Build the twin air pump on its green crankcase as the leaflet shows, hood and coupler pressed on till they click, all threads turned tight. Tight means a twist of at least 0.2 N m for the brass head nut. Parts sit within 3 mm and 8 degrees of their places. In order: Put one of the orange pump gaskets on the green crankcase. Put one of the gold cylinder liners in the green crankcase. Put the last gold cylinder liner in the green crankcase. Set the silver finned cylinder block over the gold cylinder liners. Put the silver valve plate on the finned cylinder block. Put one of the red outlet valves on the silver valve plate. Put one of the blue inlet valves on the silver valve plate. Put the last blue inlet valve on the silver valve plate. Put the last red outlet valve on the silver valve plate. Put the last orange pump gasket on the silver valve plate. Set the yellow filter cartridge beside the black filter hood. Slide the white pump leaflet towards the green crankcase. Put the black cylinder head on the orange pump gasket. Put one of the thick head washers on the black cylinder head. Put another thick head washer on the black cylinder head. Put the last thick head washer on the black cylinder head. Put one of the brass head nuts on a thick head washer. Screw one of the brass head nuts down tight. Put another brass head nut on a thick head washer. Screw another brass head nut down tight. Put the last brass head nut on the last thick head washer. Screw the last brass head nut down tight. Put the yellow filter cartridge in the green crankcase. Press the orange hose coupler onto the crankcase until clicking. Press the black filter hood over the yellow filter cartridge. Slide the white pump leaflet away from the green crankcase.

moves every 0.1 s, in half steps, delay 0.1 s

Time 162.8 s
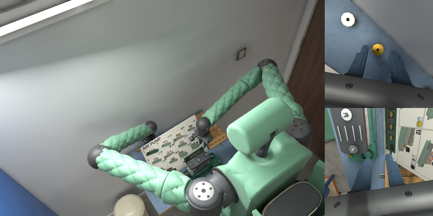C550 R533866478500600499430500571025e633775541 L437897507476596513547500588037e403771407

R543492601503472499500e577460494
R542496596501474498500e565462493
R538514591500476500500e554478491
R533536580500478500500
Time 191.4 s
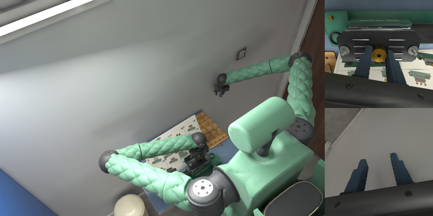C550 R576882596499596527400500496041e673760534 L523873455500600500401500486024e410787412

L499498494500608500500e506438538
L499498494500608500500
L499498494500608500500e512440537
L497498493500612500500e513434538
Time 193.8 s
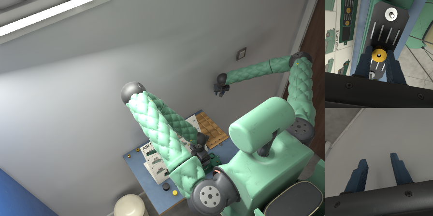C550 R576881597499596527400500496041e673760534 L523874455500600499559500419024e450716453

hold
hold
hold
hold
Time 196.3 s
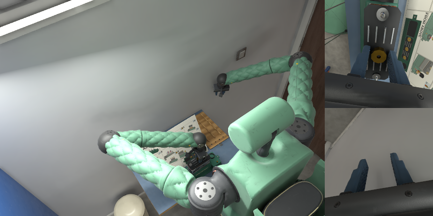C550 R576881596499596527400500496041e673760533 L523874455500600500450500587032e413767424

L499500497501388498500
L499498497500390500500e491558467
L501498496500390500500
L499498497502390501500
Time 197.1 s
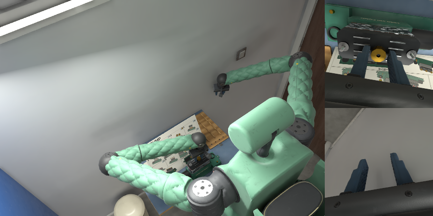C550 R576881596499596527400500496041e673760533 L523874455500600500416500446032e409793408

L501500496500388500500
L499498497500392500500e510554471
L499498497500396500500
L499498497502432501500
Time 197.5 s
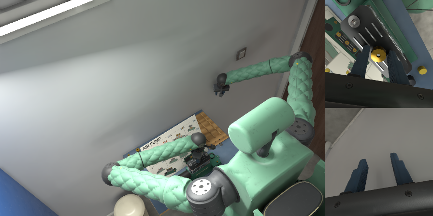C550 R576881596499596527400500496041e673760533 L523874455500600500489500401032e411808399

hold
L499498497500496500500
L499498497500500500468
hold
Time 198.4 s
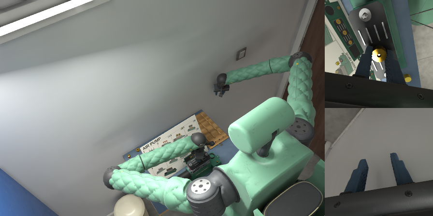C550 R576881596499596527400500496041e673760534 L523874455500600500500500400023e411811398

L501498496500590500500
L501498496500610500500e493438539
L501498496500612500500
L501498496500610500500e496440538
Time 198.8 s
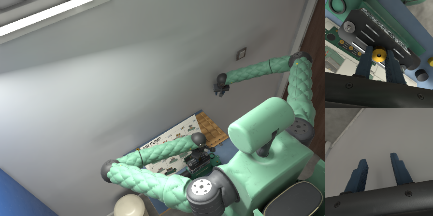C550 R576881596499596527400500496041e673760534 L523874455500600500436500423023e410799405

L499498494500614500500
L499498494500612500500e500436539
L499498494500612500500
L499498494500610500500e506438538
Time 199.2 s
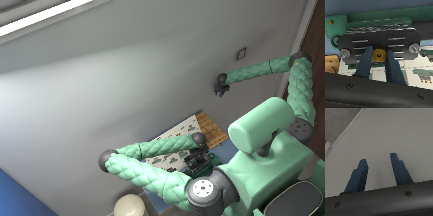C550 R576881597499596527400500496041e674760533 L523874455500600500401500484023e409790411

L499498494500612500500
L499498494502612501500e512438539
L497498493502612501500
L497498493502610501500e516434540
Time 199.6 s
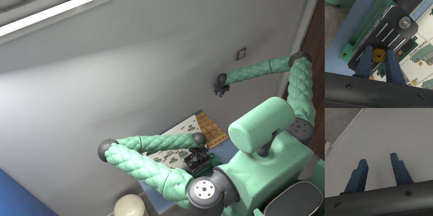C550 R576881596499596527400500496041e673760534 L524874455501600500420500560023e411777418

L497498493502612501500
L496498495501612503500
L496498495501612503500e529434543
L496498495502612501500
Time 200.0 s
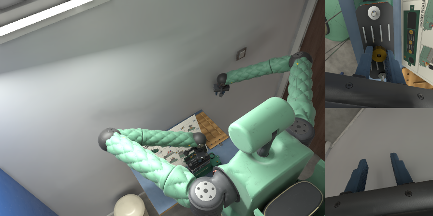C550 R576881596499596527400500496041e674760533 L524874455501600500488500599023e414764425

L496498495502612501500e533434541
L496498495502612501500
L497498498502612501500e543432543
L497498498502612501500
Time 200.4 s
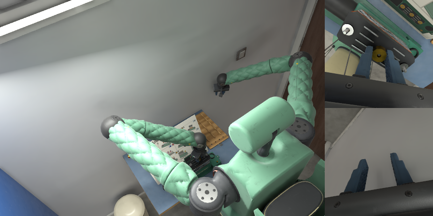C550 R576881596499596527400500496041e673760534 L523874455501600499563500577023e420751433

L497498498502612501500e549430542
L497498498502610501500
L498498499502612501500e560432543
L499498497502612501500
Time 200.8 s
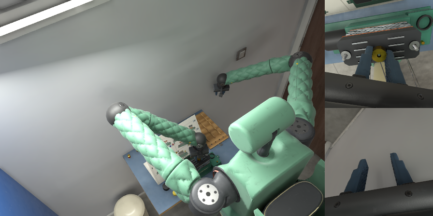C550 R576881596499596527400500496041e673760534 L523874455500600499600500507023e429736442

L499498497503610499500e573432542
L499498497503612499500
L499498497502604501500
L501498498502566501500
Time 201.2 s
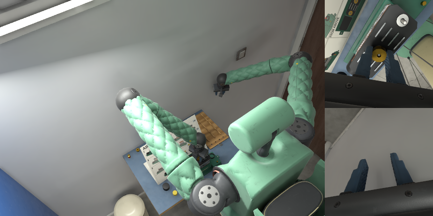C550 R576881596499596527400500496041e673760534 L523874455500600499574499433023e443722450

L502498497502524501510
L501498496501504498509
hold
L499498497502500501500
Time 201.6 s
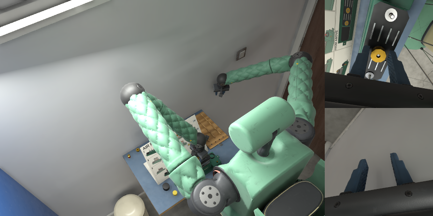C550 R576881596499596527400500496041e673760534 L523874455501600499560499420033e449717452

hold
hold
hold
hold
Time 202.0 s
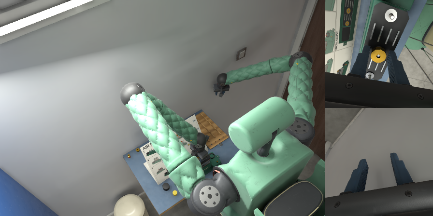C550 R576881596499596527400500496041e673760533 L523874455500600500560500420032e449717453

hold
hold
hold
hold
L501498496500454500500e475528490
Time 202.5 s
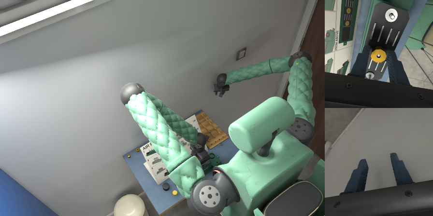C550 R576881596499596527400500496041e673760534 L523874455500600500560500420032e449717452

L499498497500410500500
L496500495500392500500e427568465
L496500495500392500500
L499498497500390500500e440570464
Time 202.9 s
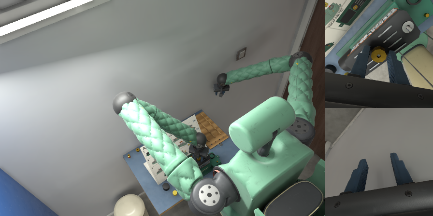C550 R576881596499596527400500496041e673760534 L523874455500600500595500469032e439726447

L501498498500388500500e447570464
L502498497501390498500
L502498497501390498500e455568463
L499498497500390500500
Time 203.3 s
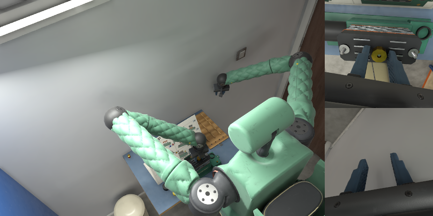C550 R576881596499596527400500496041e674760533 L523874455500600500588500548032e426741439

L499498497500390500500e465566467
L498500496500388500500
L498498496502388501500e470568463
L499500497502390501500e476564467
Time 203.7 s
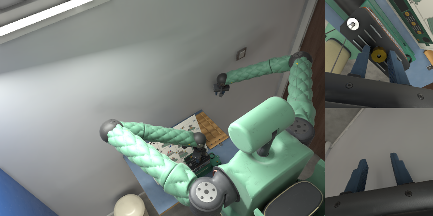C550 R576881596499596527400500496041e673760534 L523874455500600499526500596032e418755431

L501498496500388500500
L499498497500392500500e480562465
L499500497500388500500
L499498497502390501500e488560468
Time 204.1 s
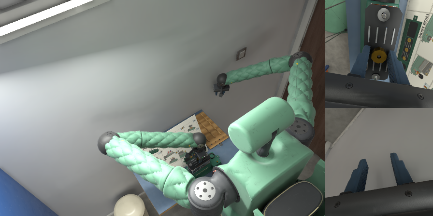C550 R576882596499596527400500496041e673760533 L523874455500600500448500586032e413768423

L499498497502390501500
L499498497500390500500e491556467
L499500497500390500500
L501498498500388500500e495558468
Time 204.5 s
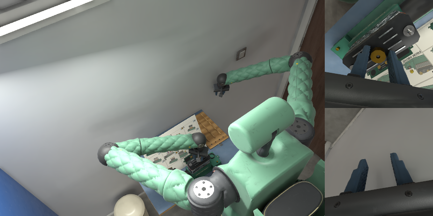C550 R576881596499596527400500496041e673760534 L523874455500600499402500522032e410781416

L501498496502390501500
L499498497502388501500
L499498497500392500500e502558468
L499500497500388500500
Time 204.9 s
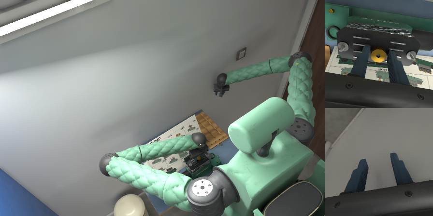C550 R576881596499596527400500496041e673760533 L523874455500600500416500445032e410794408

L499498497502388501500e507556468
L501498496502388501500
L499498497500396500500e510552471
L499500497500434500500
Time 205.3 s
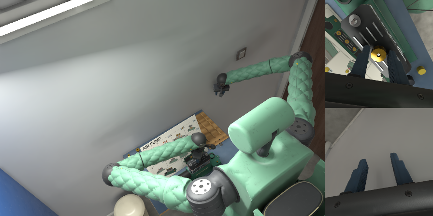C550 R576881596499596527400500496041e673760534 L523874455500600500482500402032e411807400

hold
L501498498500496500500
L499498497500500500468
hold
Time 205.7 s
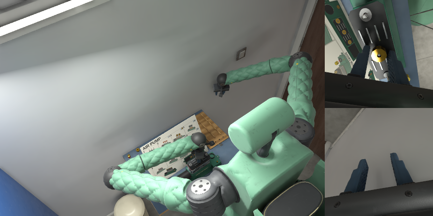C550 R576881596499596527400500496041e673760534 L523874455500600499502499400032e412811398

hold
L501498496
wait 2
L501498496501544498500
L501498496501590498500e492450530
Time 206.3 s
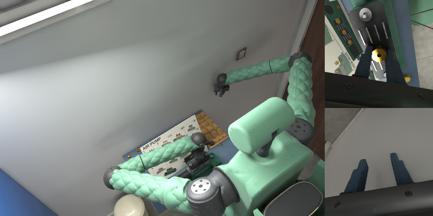C550 R576881596499596527400500496041e673760534 L523874455500600499502499400024e412811398

L501498496500610500500
L501498496502614501500e494434542
L501498496500610500500
L499498494500612500500e499438538
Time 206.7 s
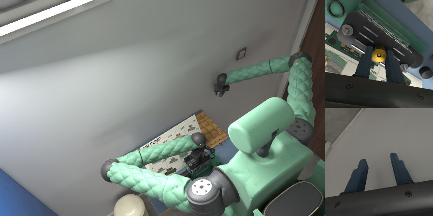C550 R576882596499596527400500496041e673760534 L523874455500600500436500423023e410800405

L499498494500614500500
L499498494500612500500e503438538
L499498494500610500500
L499498494500610500500e508438539
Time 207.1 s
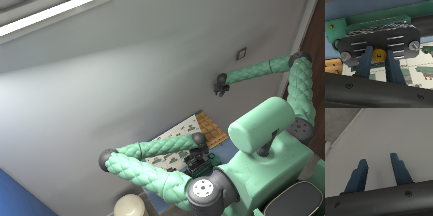C550 R576882596499596527400500496041e673760534 L523874455500600500400500493023e410787412

L499498494500610500500
L499498494500614500500e512434539
L497498493500612500500
L497498493500612500500e519434539
